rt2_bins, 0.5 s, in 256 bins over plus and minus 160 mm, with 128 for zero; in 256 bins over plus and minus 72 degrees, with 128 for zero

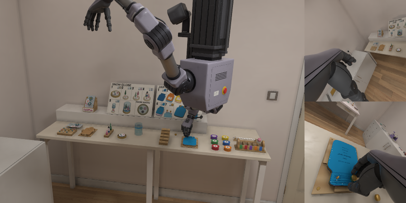R 380 -431 894, 1 -1 -100, -11 99 -1, 22, tips 15 28 125, 22 65 125, 5 66 125, -11 40 66, -27 37 59. L 293 483 1753, 0 0 -100, -100 0 0, 96, tips 15 12 123, 26 -105 124, 5 -106 125, -16 -106 122, -40 -102 103. Base. Camera -720 1244 1783, 64 -71 -29, -74 -67 2

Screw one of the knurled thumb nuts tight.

0 128 128 126 129 128 175 206 128 130 128 128 126 128 128 127 128 128 128 128 128 128 128 128 128 128 128 128 128 0 128 128 128 128 128 128 128 128 128 128 128 128 128 128 128 128 128 128
